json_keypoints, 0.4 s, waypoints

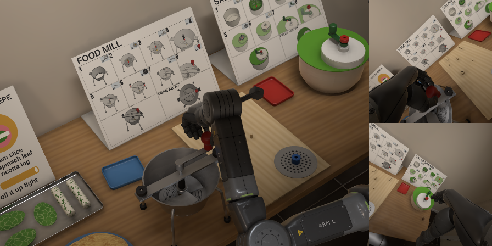R 436 -9 442, 0 0 -100, 100 0 0, 96, tips 15 -12 123, 21 106 124, 4 106 125, -13 107 122, -28 104 102. L 417 508 254, 0 -2 -100, -100 -6 0, 26, tips 15 -26 124, 21 -67 125, 3 -67 125, -12 -62 121, -28 -63 109. Base. Camera -566 945 1350, 67 -26 -70, -41 -91 -6
{"right": {"points": [436.3, -8.5, 562.1, 378.1, -8.9, 442.2, 494.1, -8.8, 442.0], "thumb": [15.0, -12.0, 123.1], "index": [21.1, 105.6, 124.2], "middle": [4.0, 106.2, 125.3], "ring": [-12.5, 106.7, 121.6], "little": [-28.2, 104.4, 102.2]}, "left": {"points": [417.0, 510.2, 373.7, 394.7, 506.4, 253.7, 440.3, 509.1, 253.8], "thumb": [14.9, -26.4, 124.4], "index": [21.1, -66.7, 125.5], "middle": [3.4, -67.5, 125.0], "ring": [-12.2, -61.7, 121.4], "little": [-27.5, -63.3, 109.0]}, "base": [0.0, 0.0, 0.000]}

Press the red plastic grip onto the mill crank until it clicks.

{"right": {"points": [436.0, -9.5, 562.5, 377.8, -9.7, 442.6, 493.8, -9.6, 442.4]}, "left": {"points": [416.7, 509.9, 378.4, 401.6, 506.4, 258.3, 433.4, 508.3, 258.5], "thumb": [15.9, -39.9, 121.3], "index": [20.5, -58.1, 123.3], "middle": [4.1, -63.3, 124.2], "ring": [-12.2, -62.1, 121.5], "little": [-27.5, -63.8, 109.0]}, "base": [-0.1, 0.0, 0.000]}
